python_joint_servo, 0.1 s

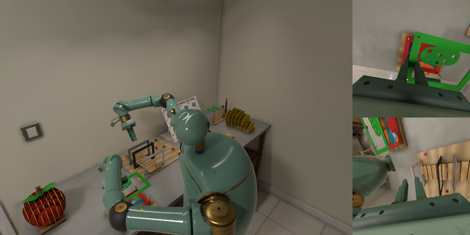R joints -17 117 14 82 -83 123 -80, 392 -467 264, -31 40 -86, 50 -71 -50, 18. L joints 97 -8 -87 73 118 -105 61, 470 -128 152, 5 -9 -100, -80 -59 1, 17. Torso joints 284. Base. Camera 258 685 952, -10 -89 -44, -99 13 -2
right.servo_j([-0.288, 2.039, 0.242, 1.427, -1.453, 2.148, -1.389])
right.gripper.move(0.018)
left.servo_j([1.696, -0.139, -1.526, 1.276, 2.055, -1.831, 1.056])
left.gripper.move(0.017)
torso.move(0.284)
base.move(0.000, 0.000, 0.000)

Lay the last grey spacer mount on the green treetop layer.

right.servo_j([-0.154, 1.979, 0.155, 1.467, -1.577, 2.059, -1.361])
left.servo_j([1.644, -0.155, -1.571, 1.179, 2.064, -1.862, 0.992])
left.gripper.move(0.000)
